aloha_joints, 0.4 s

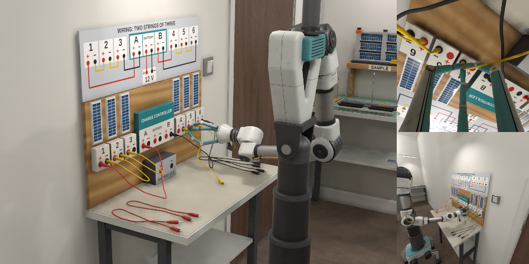R joints -10 12 8 87 -32 12 -46, 619 -390 967, 100 0 -3, 0 100 0, 2, tips 0 -7 199, 8 6 199, -4 3 199. Torso joints 514. Base. Camera -624 1631 1631, 49 -83 -27, -86 -51 0
[-0.168, 0.204, 0.137, 1.527, -0.564, 0.210, -0.806, 0.01, 0.000, -0.007, 0.199, 0.008, 0.006, 0.199, -0.004, 0.003, 0.199, 0.514, 0.000, 0.000, 0.000]

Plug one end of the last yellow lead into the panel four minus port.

[-0.214, 0.233, 0.113, 1.600, -0.572, 0.128, -0.760, 0.12, 0.000, -0.016, 0.199, 0.014, 0.008, 0.200, -0.014, 0.008, 0.200, 0.514, 0.000, 0.000, 0.000]
